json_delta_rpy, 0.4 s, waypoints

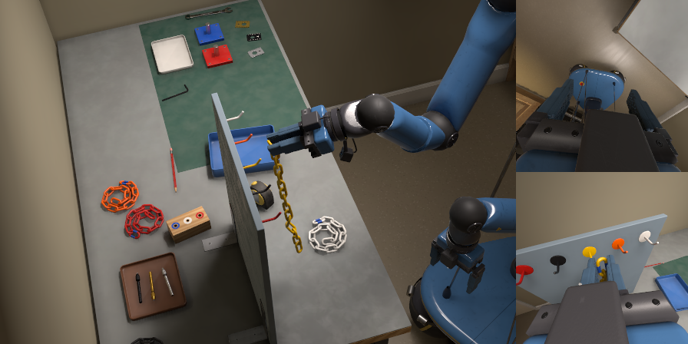R 670 -351 487, 71 -61 -33, -63 -77 8, 19. L 461 9 163, 0 0 -100, 0 -100 0, 94. Base. Camera 1322 465 1626, -38 -52 -76, -75 66 -7

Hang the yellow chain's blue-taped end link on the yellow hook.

{"right": {"position": {"x": 5.8, "y": 1.8, "z": -5.3}, "grip": 0.16}, "left": {"position": {"x": -0.2, "y": 0.2, "z": 0.3}}, "base": {"forward": -0.1, "left": -0.1, "turn_left": 0.0}}
